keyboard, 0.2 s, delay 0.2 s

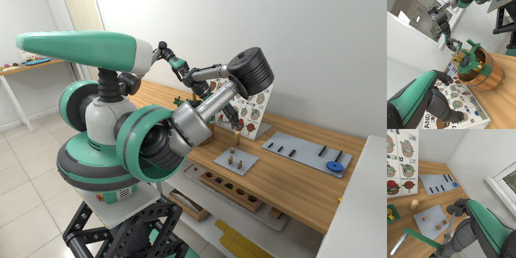R 77 456 810, 0 100 -1, 97 -1 -22, 96, tips 16 -14 122, 21 112 119, 4 112 123, -14 109 121, -27 103 103. L -88 392 1199, 37 93 -3, -50 23 84, 76, tips 16 -1 124, 24 -93 126, 6 -92 125, -10 -40 66, -21 -39 60. Base. Camera 669, -5 52 86, 100 9 0

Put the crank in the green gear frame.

R> a27 r29 w25 q12 L> x1
